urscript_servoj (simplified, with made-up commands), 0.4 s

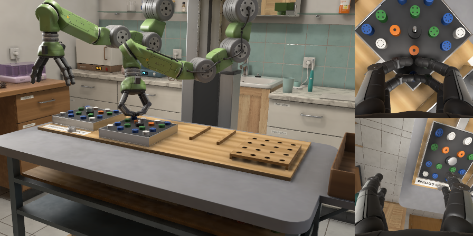R joints 18 22 65 26 119 149 -4, 580 -365 171, 0 0 -100, -26 97 0, 126, tips 18 -74 147, 18 74 147, -18 74 147, -18 -74 147. L joints -40 5 45 61 107 136 -63, 505 -37 58, 27 25 -93, 72 -70 2, 2, tips 18 9 130, 18 -9 130, -18 -7 128, -18 7 129. Torso joints 699. Base. Camera 1613 719 390, -86 -45 -24, -47 88 3
right: servoj([0.3221, 0.3813, 1.1428, 0.4475, 2.0790, 2.5970, -0.0743])
right: rq_move(0)
right: set_thumb([0.018, -0.074, 0.147])
right: set_index([0.018, 0.074, 0.147])
right: set_middle([-0.018, 0.074, 0.147])
right: set_ring([-0.018, -0.074, 0.147])
left: servoj([-0.6931, 0.0883, 0.7783, 1.0684, 1.8603, 2.3707, -1.0934])
left: rq_move(250)
left: set_thumb([0.018, 0.009, 0.130])
left: set_index([0.018, -0.009, 0.130])
left: set_middle([-0.018, -0.007, 0.128])
left: set_ring([-0.018, 0.007, 0.129])
set_torso([0.699])
set_base([0.000, 0.000, 0.0000])

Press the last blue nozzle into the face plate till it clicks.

right: servoj([0.2811, 0.3883, 1.0925, 0.4850, 2.0902, 2.5838, -0.0047])
right: rq_move(34)
right: set_thumb([0.018, -0.061, 0.147])
right: set_index([0.018, 0.061, 0.147])
right: set_middle([-0.018, 0.061, 0.147])
right: set_ring([-0.018, -0.061, 0.147])
left: servoj([-0.7017, 0.0796, 0.8325, 1.0416, 1.7995, 2.4302, -1.1456])
left: set_middle([-0.018, -0.022, 0.140])
left: set_ring([-0.018, 0.023, 0.139])
set_base([0.000, 0.000, 0.0001])
